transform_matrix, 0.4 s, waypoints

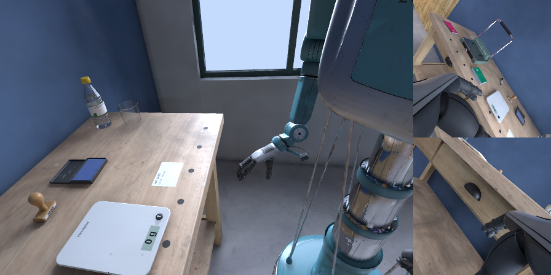R 154 -323 742, 31 -8 -95, 88 -36 31, 96, tips 15 -13 123, 24 106 124, 7 106 125. L 337 118 1151, 8 -99 -14, -92 -12 37, 96, tips 15 12 123, 21 -106 124, 4 -106 125. Camera 599 114 1369, -42 -70 -58, -82 56 -9
right matrix: 0.365 0.880 0.305 0.154 0.930 -0.359 -0.077 -0.323 0.042 0.312 -0.949 0.742; gripper: 0.096; thumb: 0.015 -0.013 0.123; index: 0.024 0.106 0.124; middle: 0.007 0.106 0.125
left matrix: 0.381 -0.921 0.079 0.337 -0.096 -0.125 -0.988 0.118 0.919 0.369 -0.136 1.151; gripper: 0.096; thumb: 0.015 0.012 0.123; index: 0.021 -0.106 0.124; middle: 0.004 -0.106 0.125

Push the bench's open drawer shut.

done
